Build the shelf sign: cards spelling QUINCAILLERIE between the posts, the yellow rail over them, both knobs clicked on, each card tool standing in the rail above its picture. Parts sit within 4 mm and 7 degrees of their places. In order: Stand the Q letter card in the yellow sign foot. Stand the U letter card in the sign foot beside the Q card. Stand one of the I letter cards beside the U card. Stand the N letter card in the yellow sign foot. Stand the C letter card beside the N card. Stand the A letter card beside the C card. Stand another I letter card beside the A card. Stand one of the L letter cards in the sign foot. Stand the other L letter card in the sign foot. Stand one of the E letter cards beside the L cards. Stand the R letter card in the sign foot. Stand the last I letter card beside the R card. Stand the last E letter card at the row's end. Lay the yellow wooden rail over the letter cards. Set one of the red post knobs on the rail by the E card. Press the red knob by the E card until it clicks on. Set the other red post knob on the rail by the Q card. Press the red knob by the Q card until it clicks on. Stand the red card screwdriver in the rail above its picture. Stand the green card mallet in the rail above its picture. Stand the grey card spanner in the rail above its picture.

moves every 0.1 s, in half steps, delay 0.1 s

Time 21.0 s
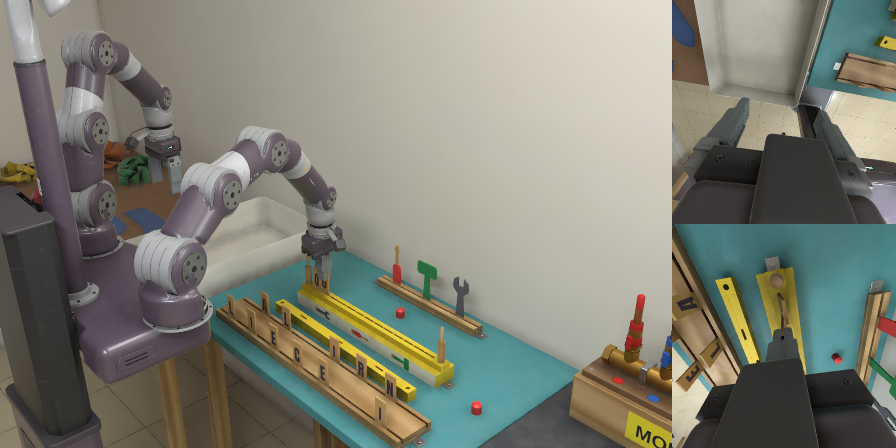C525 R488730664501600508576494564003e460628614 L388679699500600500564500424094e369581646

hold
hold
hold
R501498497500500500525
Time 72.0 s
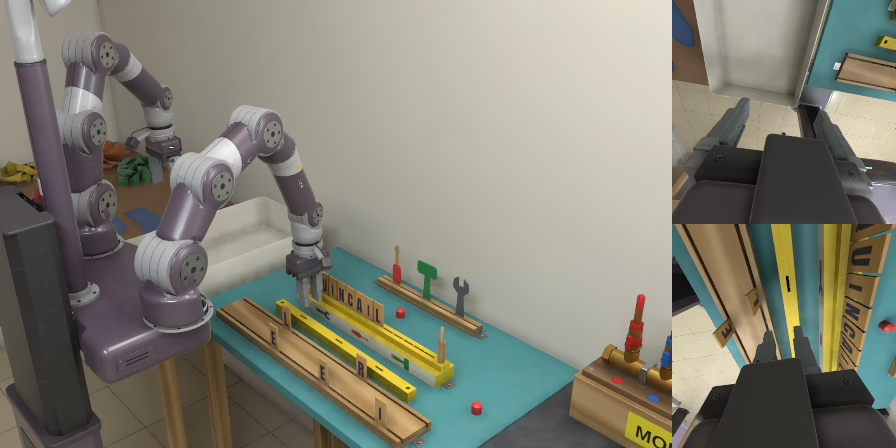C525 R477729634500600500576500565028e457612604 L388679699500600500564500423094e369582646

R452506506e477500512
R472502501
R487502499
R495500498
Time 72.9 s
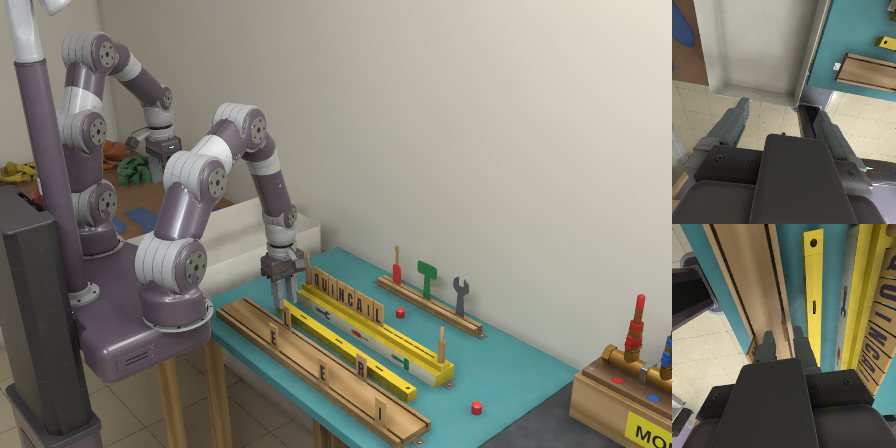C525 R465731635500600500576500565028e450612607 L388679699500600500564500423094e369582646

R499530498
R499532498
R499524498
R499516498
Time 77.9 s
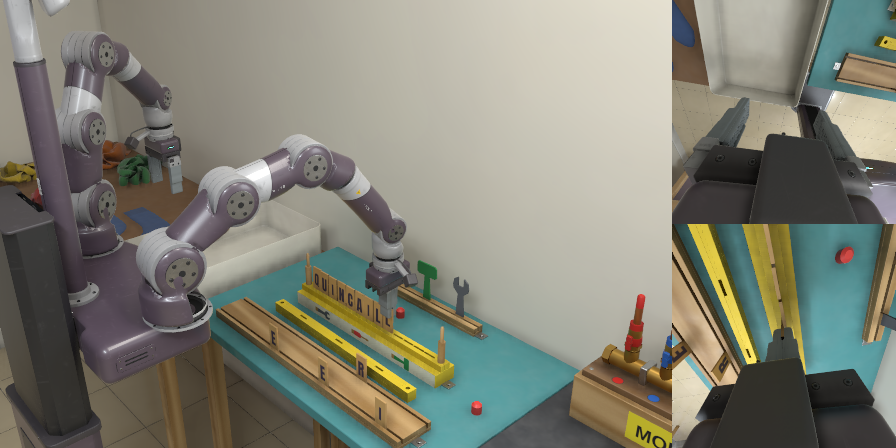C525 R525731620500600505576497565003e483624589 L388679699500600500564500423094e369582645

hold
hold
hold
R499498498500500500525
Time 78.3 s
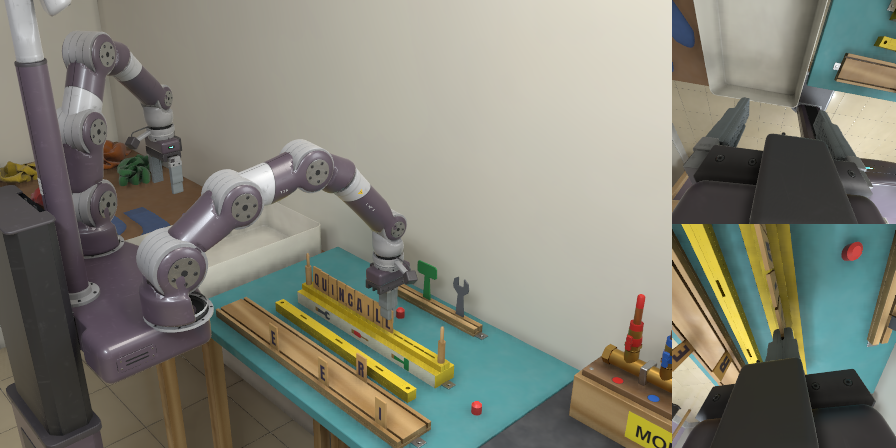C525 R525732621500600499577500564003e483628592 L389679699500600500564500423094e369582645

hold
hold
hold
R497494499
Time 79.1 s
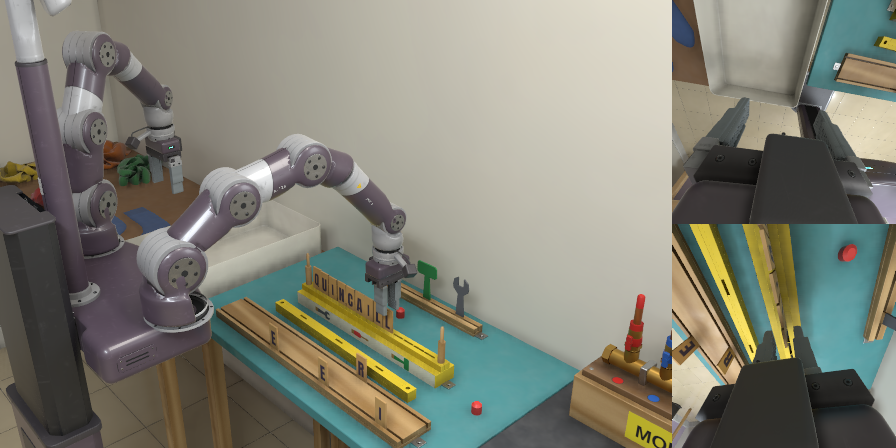C525 R524727621500600499577500564028e482625592 L389679699500600500564500423094e369582645

R422488493499500503500
R403502493497500503500
R394510493497500503500
R389512492498500505500
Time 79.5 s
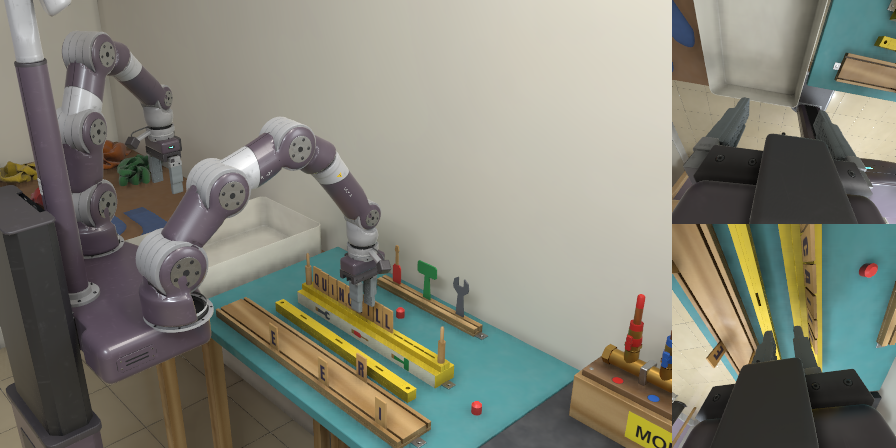C525 R508725620499600498577502564028e474616592 L389679699500600500564500423094e369582645

R389512492498500505500
R391512492498500505500
R391512492496500506500
R393512491
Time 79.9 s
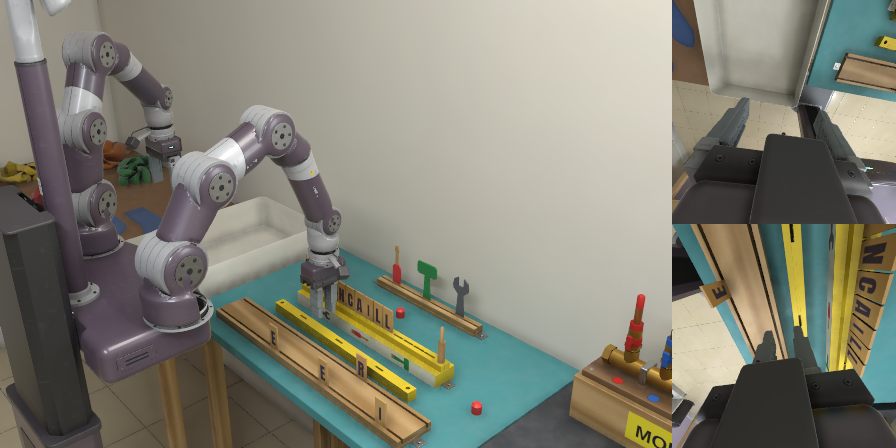C525 R485728618496600497577505564028e465610595 L389679699500600500564500423094e369582646

R396512492498500505500
R405512492498500505500
R430508494
R455504496
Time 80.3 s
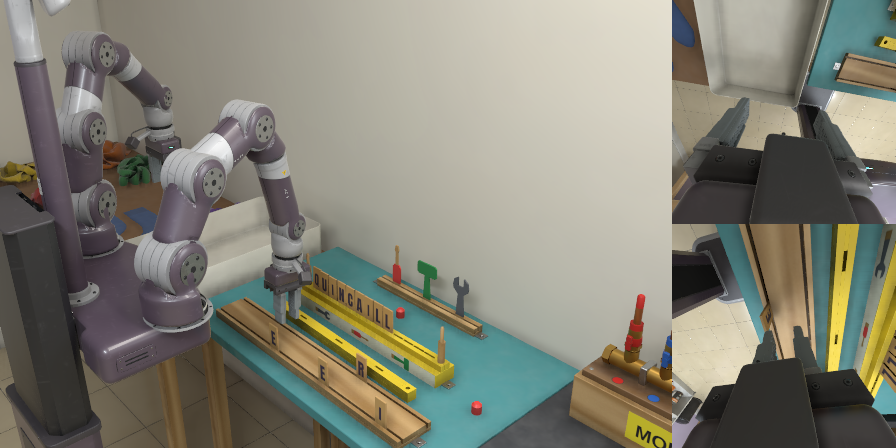C525 R465731617494600495576508564028e455608599 L388679699500600500564500423094e369582646

R475502498
R486502498
R492500497
hold
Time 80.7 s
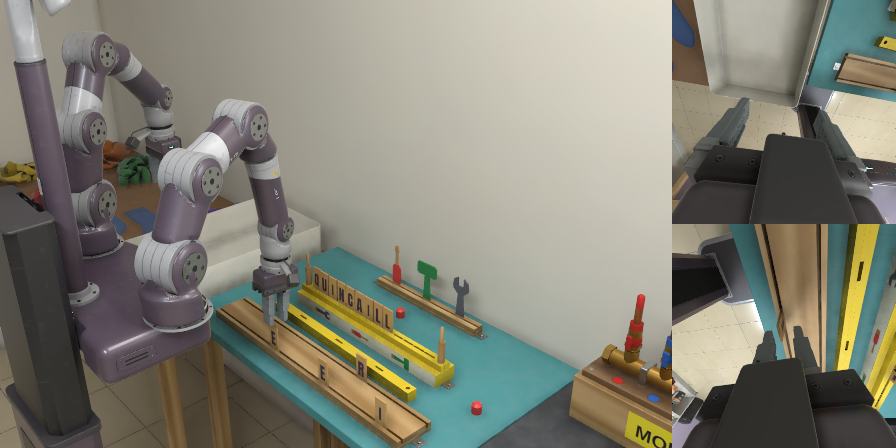C525 R460731617494600495576508564028e452608600 L389679699500600500564500423094e369582646

hold
hold
hold
R498514496
R498528495
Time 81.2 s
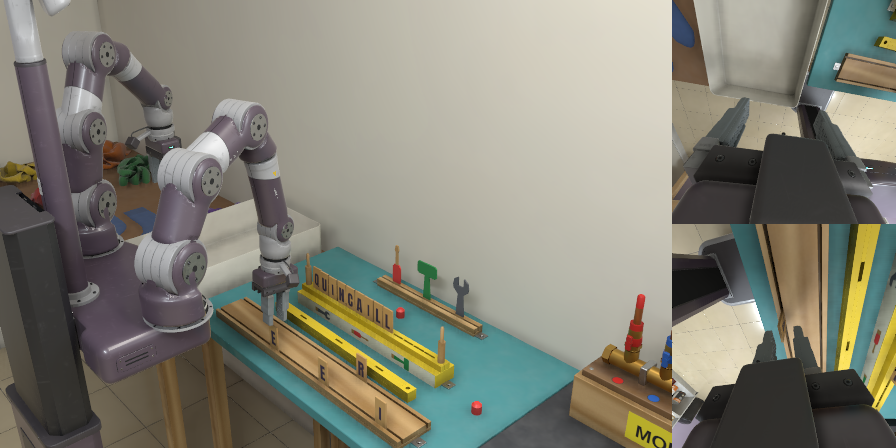C525 R460731617493600495576508564028e452608600 L389679699500600500564500423094e369582646

R498532495
R499524498500500500500
R498516496
R498508496
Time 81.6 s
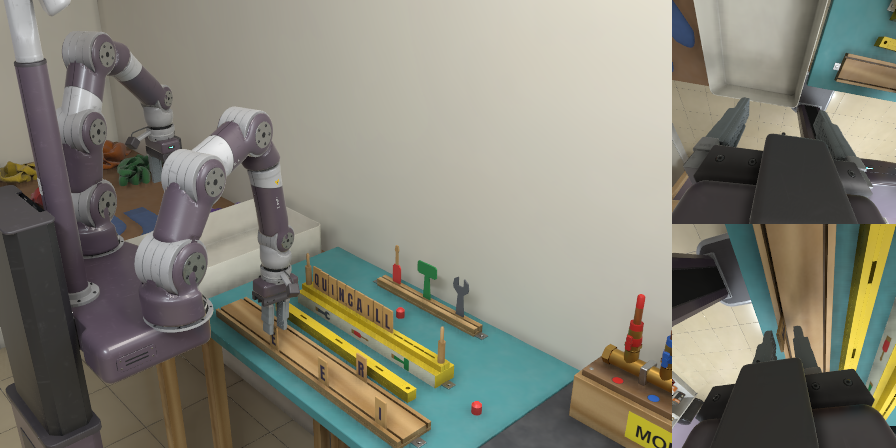C525 R459738616493600494576509564028e454613603 L389679699500600500564500423094e369582646

hold
R499500498
R499500498500500500472
hold
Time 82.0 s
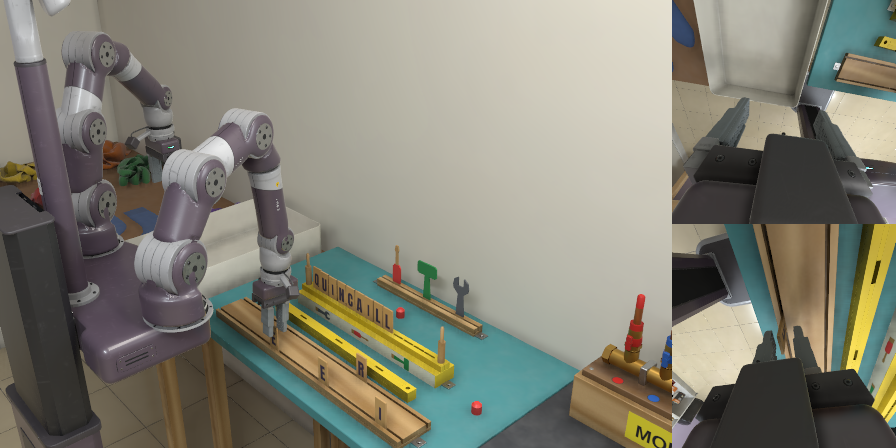C525 R459738616493600494576509564028e454614604 L388679699500600500564500423094e369582646

hold
hold
R499494498
R500476500
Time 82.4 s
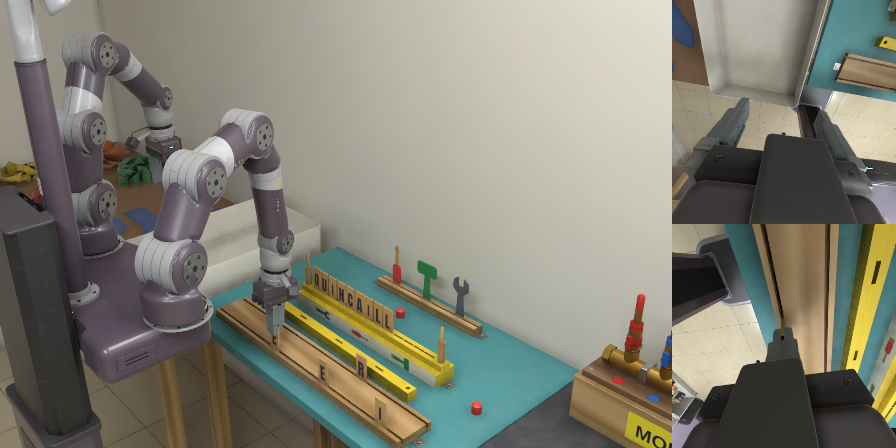C525 R459738616493600494576509564003e454614604 L389679699500600500564500423094e369582646

R503452501
R511426500
R523410498
R549418491502500499500
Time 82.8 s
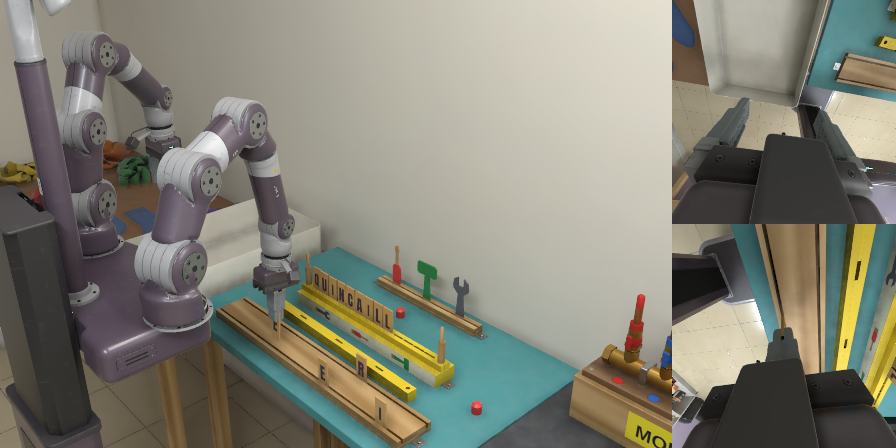C525 R461727617493600495576508564003e452607599 L388679699500600500564500423094e369582646

R575440486504498498500
R593468483504500498500
R605488480505500496500
R608500478505500496500
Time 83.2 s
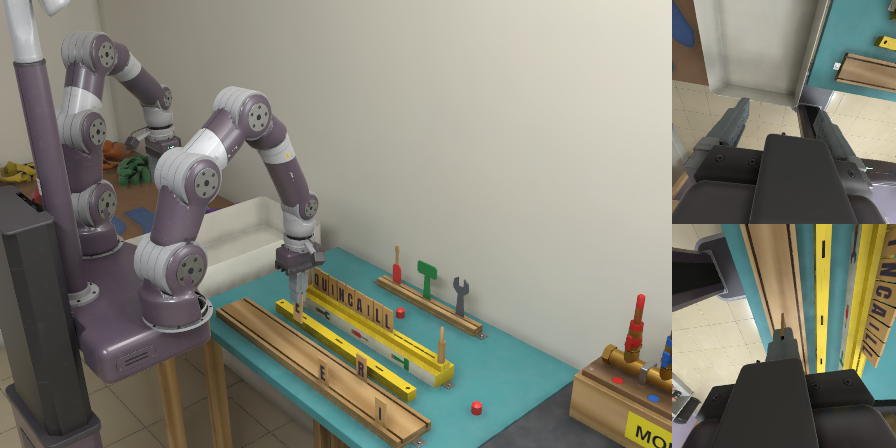C525 R476717615494600498576506564003e455600590 L388679699500600500564500423094e369582646

R608502476505500496500
R606502477506500495500
R608502476506500495500
R606504477506500495500
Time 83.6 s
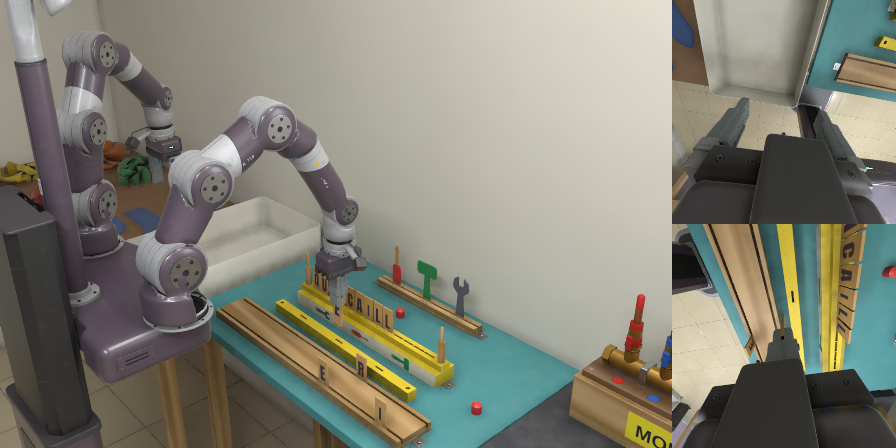C525 R499717611496600502576502564003e466604585 L389679699500600500564500423094e369582646

R607504481506500495500
R603506491506500495500
R597508503508500494500
R575520517508500494500
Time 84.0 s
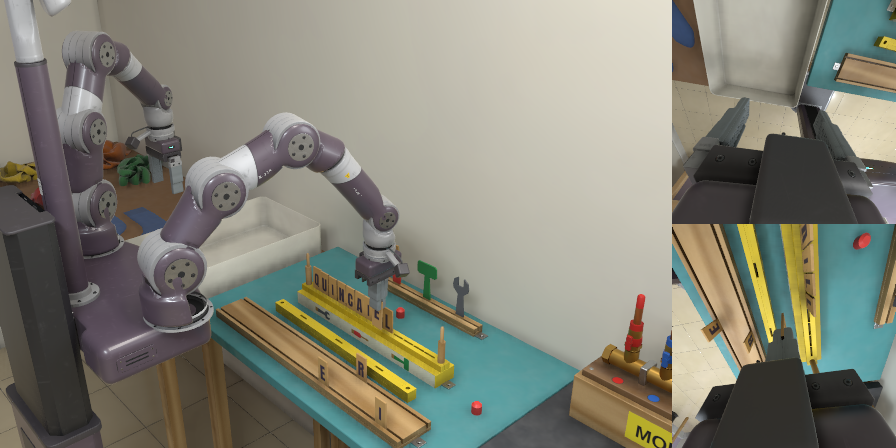C525 R520718608498600507576498564003e477611581 L389679699500600500564500423094e369582646

R552530529510500493500
R526534524
R508532512505500496500
R500524504
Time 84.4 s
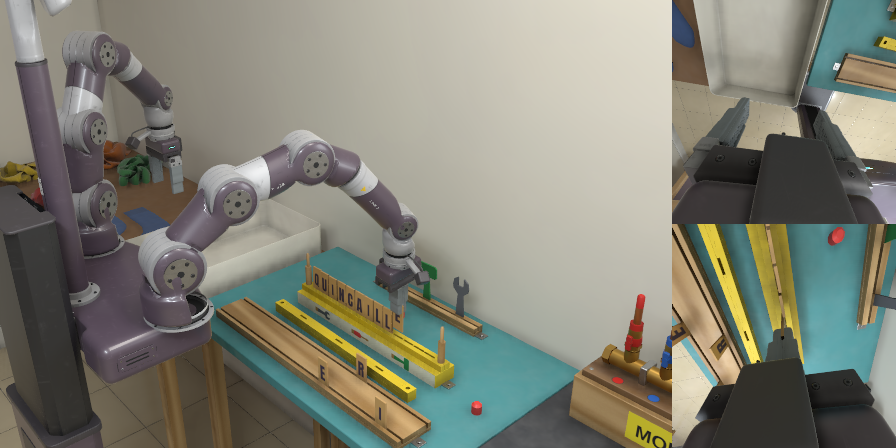C525 R530724613501599512576492564003e484620582 L389679699500600500564500423094e369582645

R498514501
hold
hold
hold
hold
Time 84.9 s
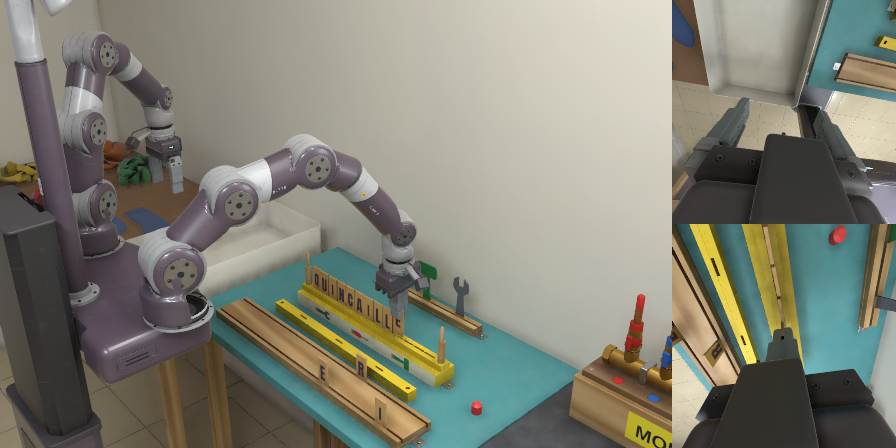C525 R530727613501599512576491564003e484622583 L389679699500600500564500423094e369582645

hold
R499504498
R499508498
R497508499
R497504497
R492504492
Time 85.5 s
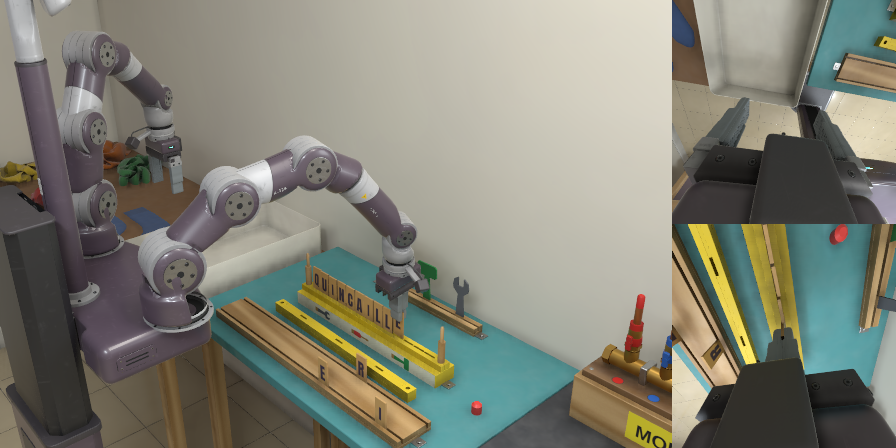C525 R530728613501599512576491564003e485623583 L389679699500600500564500423094e369582645

R489502490
R495502489
R504502494
R505506496496500502500
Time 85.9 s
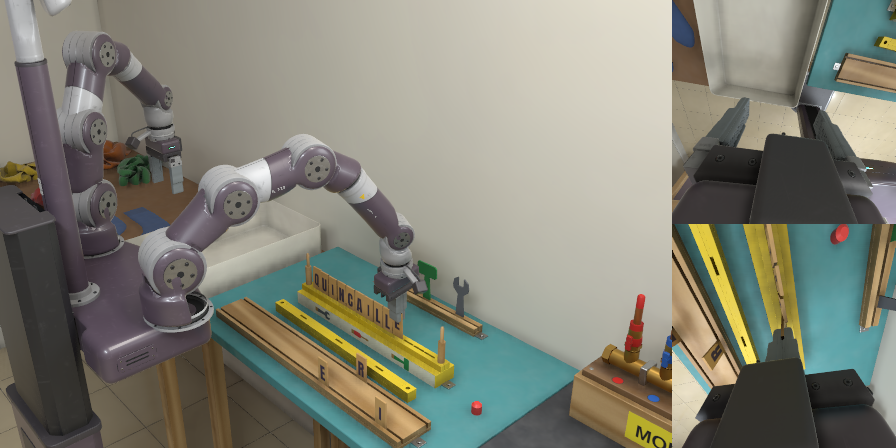C525 R529728613502599513576489564003e484622583 L389679699500600500564500423094e369582646

R502510499494500501500
R501516506483500501500
R500520511475502502500
R500514509483502501500
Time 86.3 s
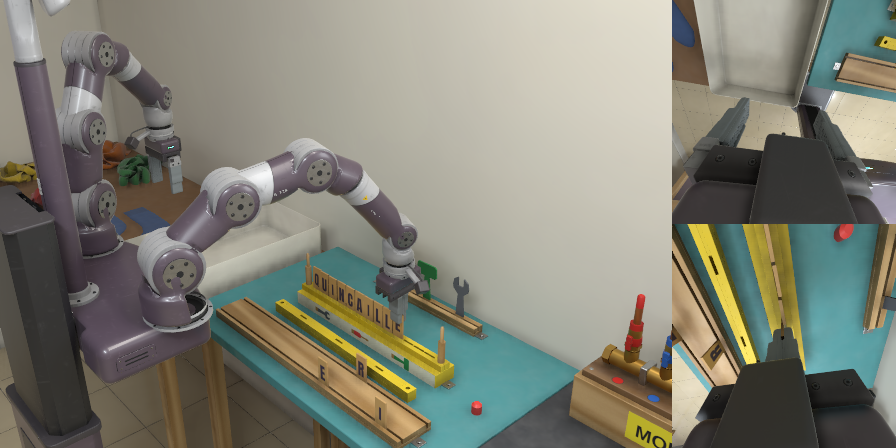C525 R530730613500600508576495565003e485625585 L388679699500600500564500424094e369582646

hold
R497498499
hold
R499498498500500500525
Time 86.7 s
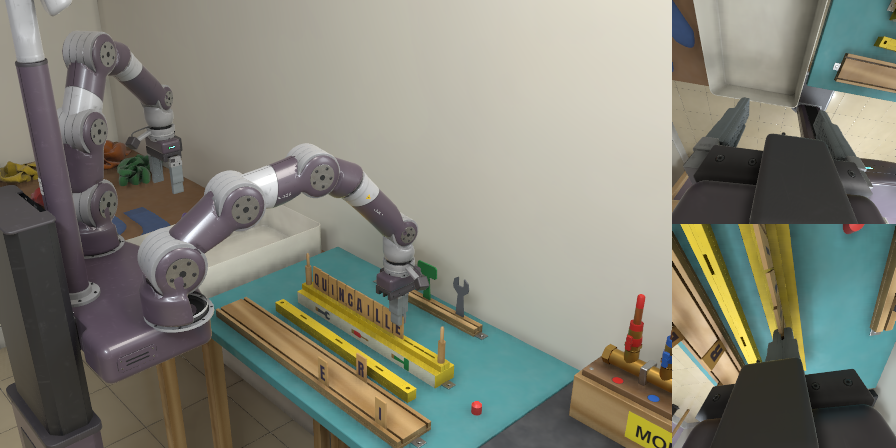C525 R530732614500600500577500564003e485628588 L389679699500600500564500423094e369582645

hold
hold
hold
R497494499
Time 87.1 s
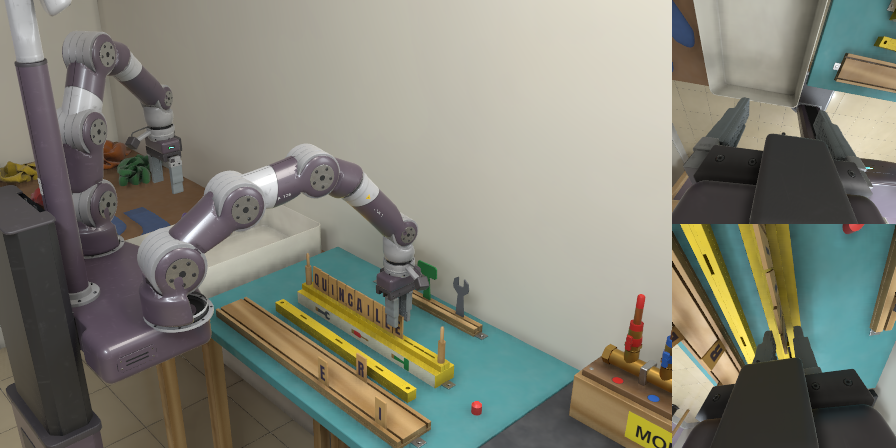C525 R530732615500600500577500564028e485628588 L389679699500600500564500423094e369582645

R497478499
R496464495
R488462483
R476470467
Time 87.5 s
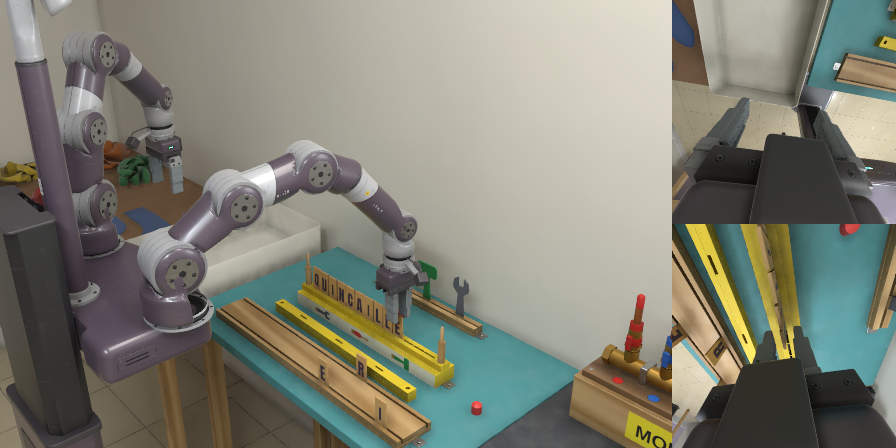C525 R530728614500600500577500564028e484626588 L389679699500600500564500423094e369582645

R461490447
R449508429
R440518419
R440518419
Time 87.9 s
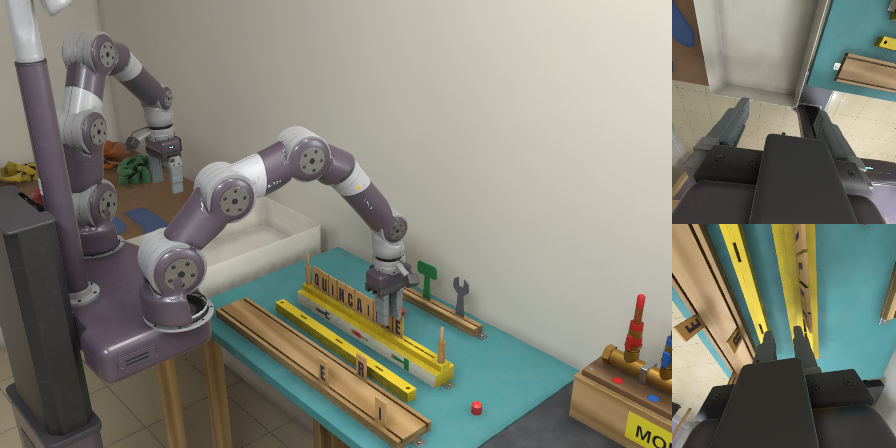C525 R523726604500600500577500564028e481617582 L389679699500600500564500423094e369582645

R444518422e497476469 Le501502502
R450516432
R465510450
R477506469
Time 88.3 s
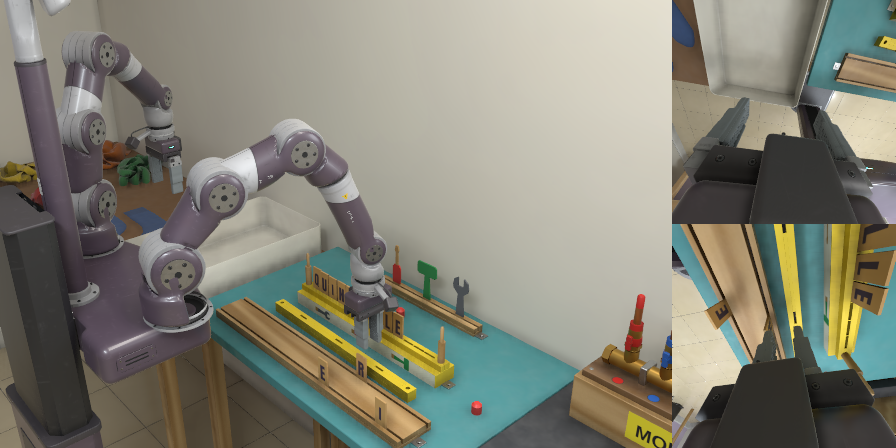C525 R511730589500600501577499564028e480612575 L389679699500600500564500423094e369582645

R487502482
R491502491
R496500495
hold
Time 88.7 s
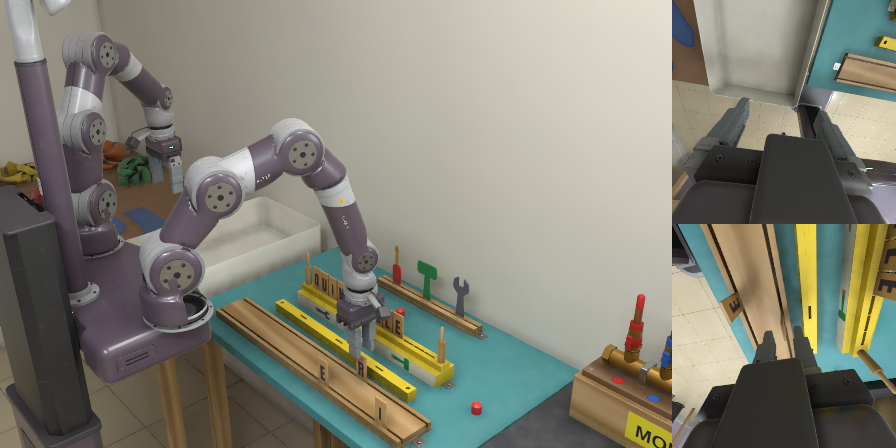C525 R508731584500600500577500564028e480611573 L389679699500600500564500423094e369582646

hold
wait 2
R499514498
R497528499
R497532499
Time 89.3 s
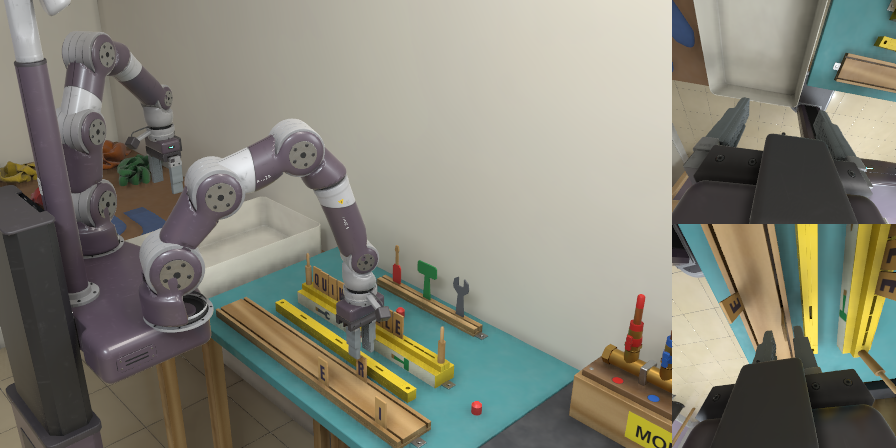C525 R508732584500600500577500564028e480612573 L389679699500600500564500423094e369582645

R498524501
R499516498500500500500
R499508498
hold
